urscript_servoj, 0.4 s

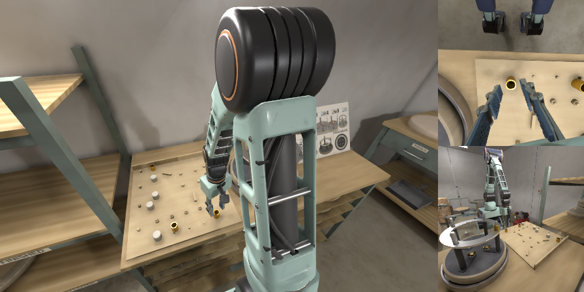R joints -2 17 -3 134 2 30 -19, 370 -3 73, 0 0 -100, -30 95 0, 42. Torso joints 350. Base. Camera 2 108 679, 75 -25 -61, -31 -95 0
servoj([-0.0399, 0.2911, -0.0523, 2.3325, 0.0297, 0.5156, -0.3395])
rq_move(178)
set_torso([0.350])
set_base([0.000, 0.000, 0.0000])

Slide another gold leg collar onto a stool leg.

servoj([-0.0334, 0.3662, -0.0451, 2.3394, 0.0382, 0.4326, -0.3470])
set_base([0.000, 0.000, 0.0003])
